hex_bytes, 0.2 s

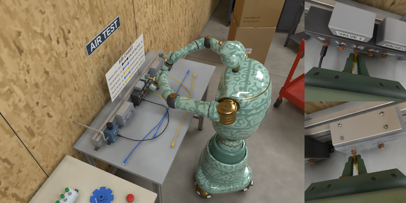R 1 1294 1564, -44 87 21, 43 0 90, 13. L -96 1293 1356, -48 85 22, 42 0 91, 13. Base. Camera 1358, -4 72 69, 100 6 0

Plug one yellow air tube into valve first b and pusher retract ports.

81980980E800800800FFF8127FF80B800800800FFF800800800
